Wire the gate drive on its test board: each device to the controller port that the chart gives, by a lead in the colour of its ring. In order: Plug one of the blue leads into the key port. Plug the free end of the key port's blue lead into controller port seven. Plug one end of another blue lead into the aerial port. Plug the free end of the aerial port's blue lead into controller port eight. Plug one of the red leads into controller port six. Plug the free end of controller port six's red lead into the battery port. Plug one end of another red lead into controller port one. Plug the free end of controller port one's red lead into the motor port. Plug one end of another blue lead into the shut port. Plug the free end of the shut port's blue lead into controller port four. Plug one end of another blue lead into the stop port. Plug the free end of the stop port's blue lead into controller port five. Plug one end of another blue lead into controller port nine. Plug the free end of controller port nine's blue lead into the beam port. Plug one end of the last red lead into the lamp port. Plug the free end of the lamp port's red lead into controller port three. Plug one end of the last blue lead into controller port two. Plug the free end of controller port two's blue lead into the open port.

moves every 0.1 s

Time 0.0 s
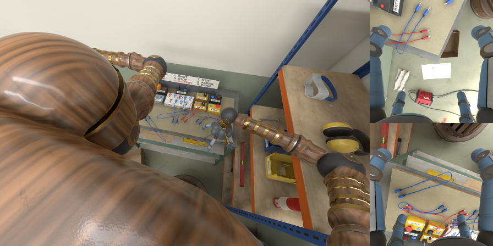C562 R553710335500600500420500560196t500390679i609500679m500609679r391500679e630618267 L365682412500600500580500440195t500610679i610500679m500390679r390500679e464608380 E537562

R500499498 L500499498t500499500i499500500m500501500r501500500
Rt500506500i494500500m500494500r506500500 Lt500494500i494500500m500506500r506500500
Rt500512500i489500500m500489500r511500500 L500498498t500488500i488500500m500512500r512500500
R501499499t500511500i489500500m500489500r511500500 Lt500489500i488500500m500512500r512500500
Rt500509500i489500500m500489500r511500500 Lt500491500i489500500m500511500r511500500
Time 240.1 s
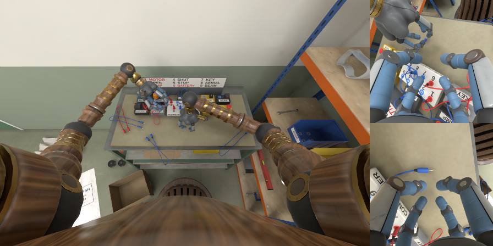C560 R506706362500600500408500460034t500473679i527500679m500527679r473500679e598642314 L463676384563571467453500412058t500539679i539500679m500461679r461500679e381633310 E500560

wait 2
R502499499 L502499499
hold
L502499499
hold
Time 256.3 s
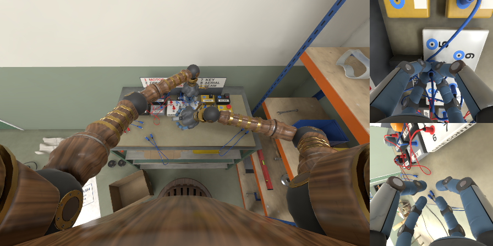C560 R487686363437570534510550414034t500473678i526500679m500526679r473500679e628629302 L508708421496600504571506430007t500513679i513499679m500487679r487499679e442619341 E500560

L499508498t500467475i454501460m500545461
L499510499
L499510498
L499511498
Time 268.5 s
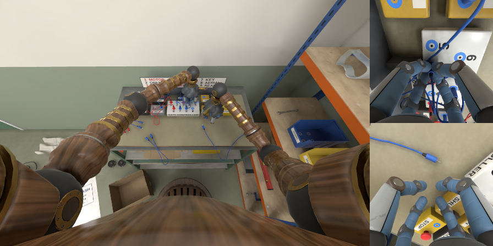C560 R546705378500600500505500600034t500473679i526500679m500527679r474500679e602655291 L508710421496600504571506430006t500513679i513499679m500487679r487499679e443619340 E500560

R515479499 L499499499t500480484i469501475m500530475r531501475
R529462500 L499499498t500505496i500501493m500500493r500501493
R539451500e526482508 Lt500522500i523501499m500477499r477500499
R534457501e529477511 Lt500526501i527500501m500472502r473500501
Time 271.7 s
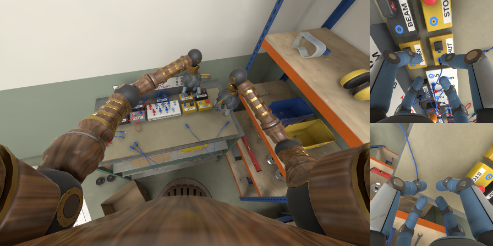C560 R563683378500600500505500600034t500473679i526500679m500527679r474500679e616646294 L509683419496600504571506430058t500539679i539500679m500461679r461500679e435612344 E500560

B500500439
B499500449
B499500461
B500500477
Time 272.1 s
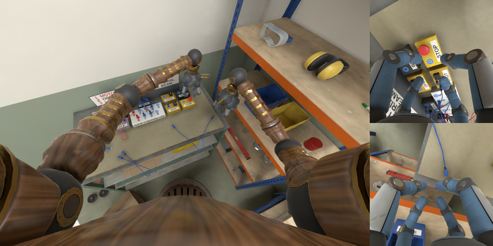C560 R563683378499600500505500600034t500473679i526500679m500527679r474500679e616646294 L509683420495600504571506430058t500539679i539500679m500461679r461500679e435612344 E500560

hold
hold
hold
hold
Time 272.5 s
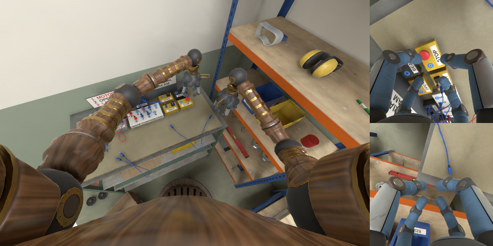C560 R563683379500600500505500600034t500473679i526500679m500527679r474500679e616646294 L509683420496600504571506430058t500539679i539500679m500461679r461500679e436612344 E500560

hold
R491501498500498500500e503493508 L492495496501500499500
R478504499500494500500e507485516 L481491493501501497500
R461506500500488500500e510472529 L465486489502503494500e459518487
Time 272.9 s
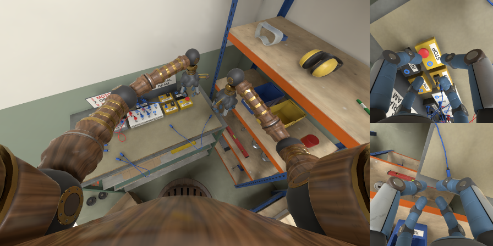C560 R559684379500600500501500600034t500473679i526500679m500527679r474500679e617643297 L505681418497600505570506429058t500539679i539500679m500461679r461500679e429613344 E500560

R447509500500482500500e509461540 L452481485504504492500
R440511499500476500500e499461545 L446479483505504489500e444533468
R440512499500473500500e483475541 L445478483505505488500e449535461
R441512499500471501500e471487535 L446479482506506487500e451530459
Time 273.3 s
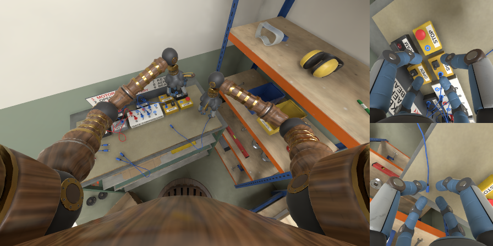C560 R539689379501600500473500596034t500473679i526500679m500527679r474500679e617629314 L488674413511599512567501426058t500539679i539500679m500461679r461500679e405627329 E500560

R442512499500469502500e466491531 L448478482507506487500e453524457
R442512499500467501500e462491531 L448479483507506487500e458522455
R440512500501466501500e458490530 L447479483508507486500e464521453
R438512500501466501500e454490529 L445479482509507485500e469521451
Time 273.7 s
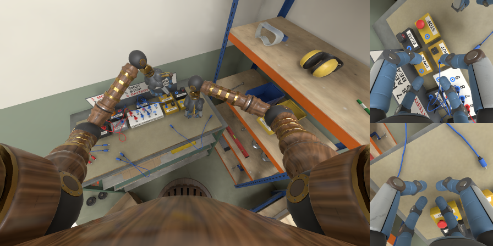C560 R510695379501600500427501569034t500473679i526500679m500527679r474500679e601624328 L463663406534591522558498419058t500539679i539500679m500461679r461500679e386638308 E500560

R435513500500466501500e447495525 L442477482509506485500e474519450
R431515499500465501500e440497521 L439475481509506486500e479517453
R432515499501468501500e438494518 L440475480509506487500e483512458
R435513500501473501500e439492515 L443476481508505489500e486507466
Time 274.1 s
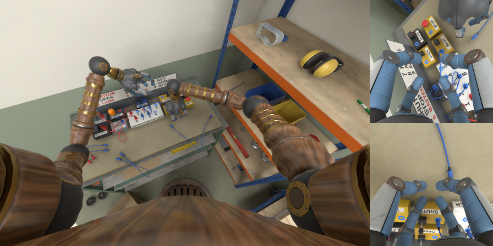C560 R482702379501600499403501525034t500473679i526500679m500527679r474500679e577621338 L439652398555578531550499414058t500539679i539500679m500461679r461500679e377646286 E500560

R449510500501481501500e450493509 L455481485505503492500e489502478
R467507499501489502500 L472487490503502495500
R485503500501495502500 L487493495
R496500500 L497497498
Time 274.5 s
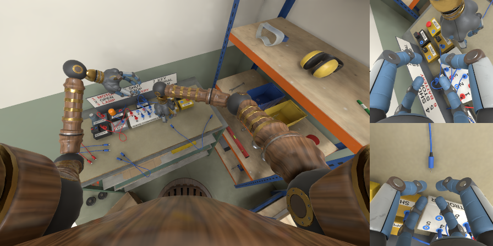C560 R466706380501600500400501505034t500473679i526500679m500527679r474500679e562619341 L425647394562570534547500412058t500539679i539500679m500461679r461500679e375648279 E500560

hold
hold
hold
hold
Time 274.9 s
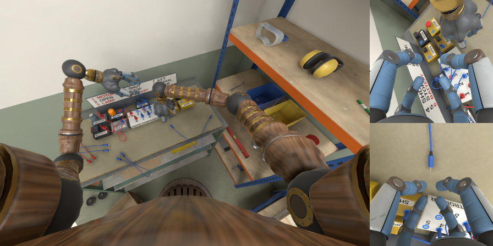C560 R465706380500600500400500505034t500473679i526500679m500527679r474500679e561620341 L424646394562571533547500412058t500539679i539500679m500461679r461500679e374647279 E500560

hold
R503499499 L503498499
R504499499
hold
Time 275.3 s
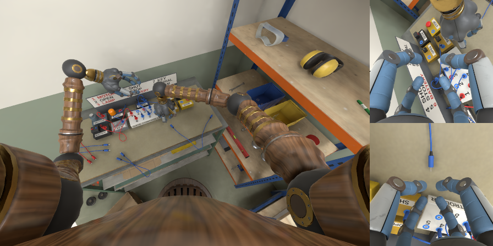C560 R465706380500600500400500505034t500473679i526500679m500527679r474500679e562620341 L425646394562571533547500412058t500539679i539500679m500461679r461500679e374647279 E500560

hold
hold
R503503496 L505505491
R506508493 L510512481
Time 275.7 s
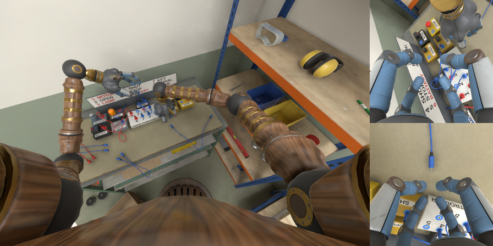C560 R466706379500600500400500505034t500473679i526500679m500527679r474500679e562620340 L425647393562571533547500412058t500539679i539500679m500461679r461500679e375648278 E500560

R510515488500501500500 L518523466
R513521485 L524531455e536535461
R511522488500501500500 L526531454e542534461
R506520493 L523527459e546529467
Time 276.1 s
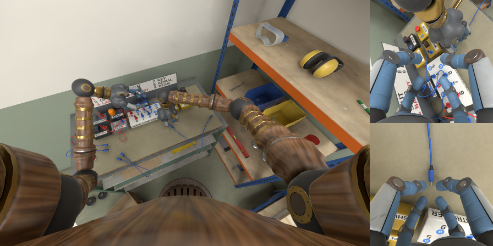C560 R470715375500600500400500506034t500473679i526500679m500527679r474500679e566625337 L434659376562570535548501412058t500539679i539500679m500461679r461500679e391663262 E500560

R503519497 L519525464e551525472
R502514499 L515521471e547519480
R501508499 L512516478e539513488
R501503499 L508509487e520506495
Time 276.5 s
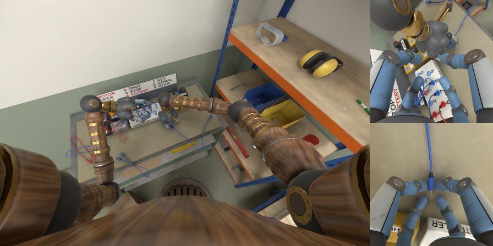C560 R470721374500600500400500506034t500474679i526500679m500526679r474500679e565628336 L440668364562570535548501412058t500539679i539500679m500461679r461500679e414673252 E500560

hold
hold
hold
Rt500499500r499500500
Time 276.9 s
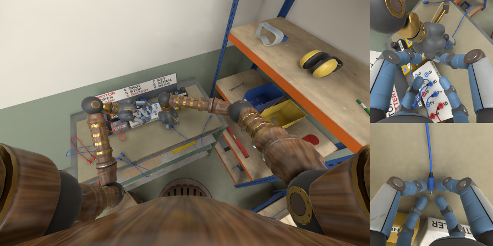C560 R470721375500600500400500506033t500474679i526500679m500526679r474500679e565628336 L440669363562571534548500412058t500539679i539500679m500461679r461500679e415673252 E500560

Rm500501500
L502499498
Ri501500500 L503499498
Rt500499501
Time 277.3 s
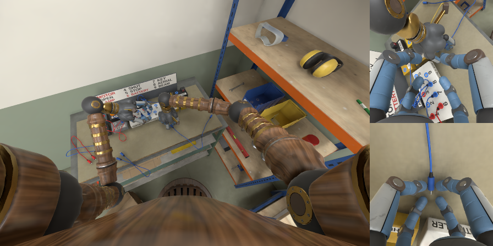C560 R470721375500600500400500506033t500474678i526500678m500526678r474500678e565628336 L441669363562571534547500412058t500539679i539500679m500461679r461500679e415673252 E500560

Rr499500501
Rm500501501
hold
Rt500504500i496500500m500496500r504500500
Rt500510500i490500500m500490500r510500500
Rt500502499i497500499m500496499r504500499
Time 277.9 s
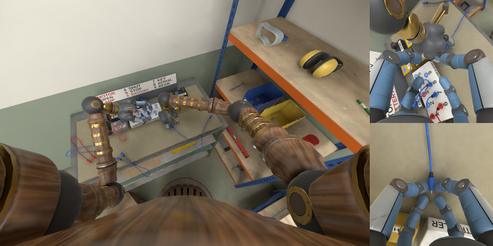C560 R470721375500600500400500506026t500478679i524500679m500523679r477500679e565628336 L441669363562571533547500412058t500539679i539500679m500461679r461500679e415673252 E500560

R501500498t500506497i491500496m500490496r510500496
Rt500508495i487499493m500487493r513500493
Rt500509496m500488494r512500494
hold
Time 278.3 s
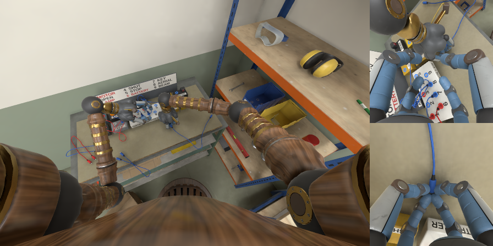C560 R470721374500600500400500506007t500483676i518503677m500509673r490500673e565628336 L441669363562571533547500412058t500539679i539500679m500461679r461500679e415673252 E500560

Rt500506497i490495495
Ri490494495r501501499
hold
Ri490493495m500497498
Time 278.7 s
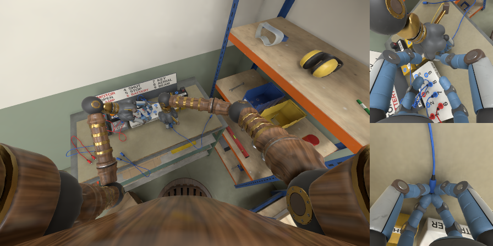C560 R470721374500600500400500506007t500483677i518503677m500509673r490499673e565628336 L441669363562571533547500412058t500539679i539500679m500461679r461500679e415673252 E500560

hold
hold
R501495499i490492495
R501490499500502501500
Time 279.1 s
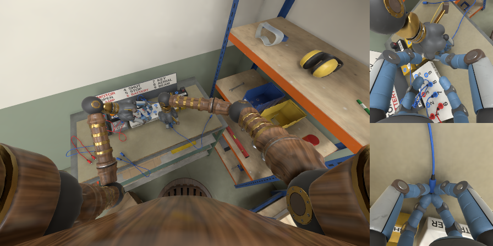C560 R470720374500600500400500506007t500483677i518503677m500509673r491499673e565628336 L441669363562571533547500412058t500539679i539500679m500461679r461500679e416673252 E500560

R502481500497512504500e509498501
R502473500494523508500e517503497
R503474500491532511500i490491494m500497498r501502500e520511490
R503480499487537512500e519518484
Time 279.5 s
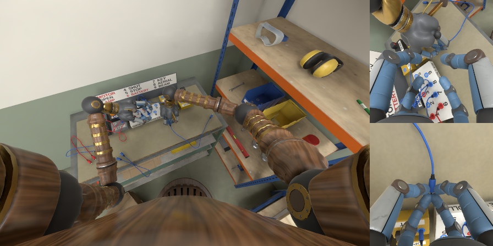C560 R470710374486599492410491544007t500483677i518502677m500509673r491499673e572630334 L441669363562571533547500412058t500539679i539500679m500461679r461500679e416673252 E500560

R503483500484539511500e515520482
R503484501482539510500e512520481
R503485501480538509500e509518482
R503486501478537508500e506517483
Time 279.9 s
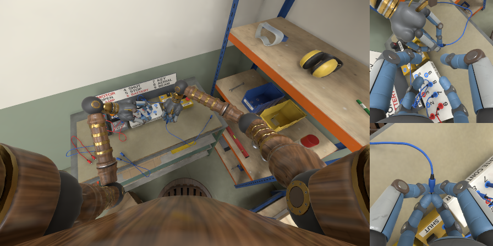C560 R470703375464591480451500587007t500482677i518502677m501509673r491500673e578638326 L441669363562571533547500412058t500539679i539500679m500461679r461500679e415673252 E500560

R503486502475535507500e503515485
R503485502474534506500e501513488 L503501499
R503484503473531505500e500509491 L512507504
R503485504474527504500 L522513508
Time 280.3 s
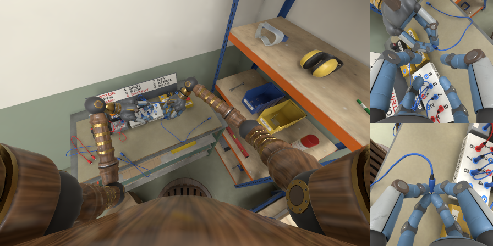C560 R470696376444577469497535594007t500482677i518502677m501509673r491500673e580644320 L444671365562571533547500412058t500539679i539500679m500461679r461500679e417673252 E500560

R503489506480519502500 L527516510
R502494505488512501500 L526515509
R501497503494505501500i490491494m500496497r500502500 L516509505
hold
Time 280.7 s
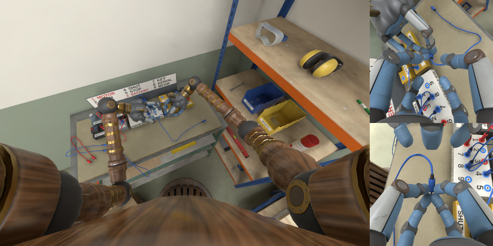C560 R470694378438570466510551586007t500482677i518501677m501509672r491500673e578645319 L452676368562571533547500412058t500539679i539500679m500461679r461500679e424674253 E500560

R500499498501500500500
R500499498
hold
R501499499500500500500
R501499499
